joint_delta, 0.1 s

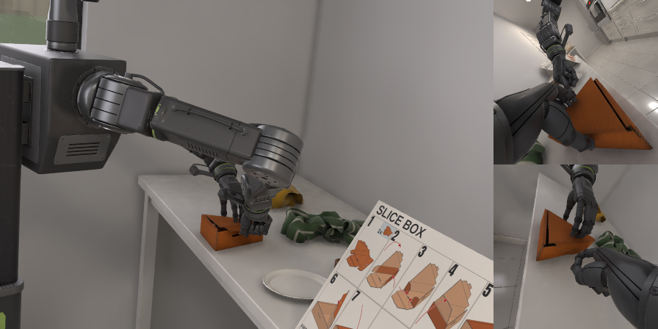R joints 75 59 -107 110 56 -29 36, 474 -173 904, -8 11 -99, 83 56 0, 0, tips 28 66 80, 24 92 102, 5 34 53, -8 32 49, -19 32 46. L joints 79 12 -114 54 -20 53 81, 530 -45 919, -8 -28 -96, 25 92 -29, 69, tips 13 1 104, 18 -80 105, 3 -80 105, -10 -80 102, -23 -81 89. Torso joints 802. Base. Camera -607 -1319 1469, 66 72 -23, 75 -66 10

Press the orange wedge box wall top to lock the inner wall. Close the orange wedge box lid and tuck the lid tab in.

R503500503507498492507500t499500500i500500500m500500500r500500500l500500500 L495502505499502502493499t500500500i500500501m500500500r500500500l500500500 B500500500
